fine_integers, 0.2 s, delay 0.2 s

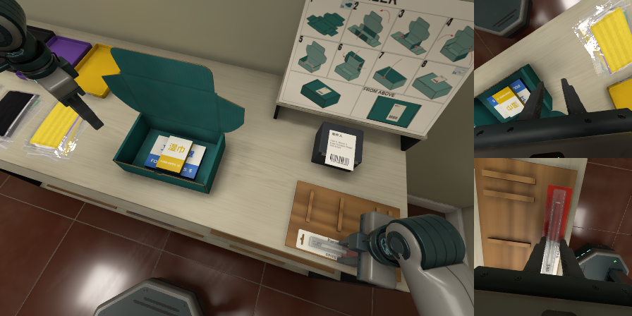R 555 -524 25, 0 0 -100, -100 1 0, 31. L 667 188 152, 0 0 -100, 37 93 0, 39. Base. Camera 446 -273 629, 42 12 -90, 29 -96 0
55485,-52432,2474,22129,-22267,-43,3094,66704,18764,15246,-5850,-30834,-23,3874,0,0,0

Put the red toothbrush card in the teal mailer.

55506,-52421,2449,22132,-22267,-76,2494,66697,18753,15253,-5853,-30838,-13,3874,1,-9,1
